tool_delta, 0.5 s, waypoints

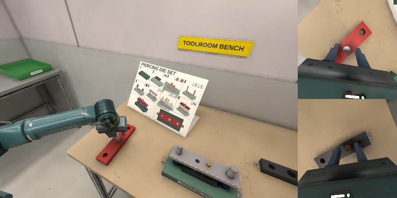R 584 474 221, 25 93 27, 73 0 -68, 42. L -147 465 400, -4 93 36, 99 0 11, 52. Base. Camera 1388, 0 57 82, 100 0 0

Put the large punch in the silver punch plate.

R496501507500500500500 L500500500 B500500500
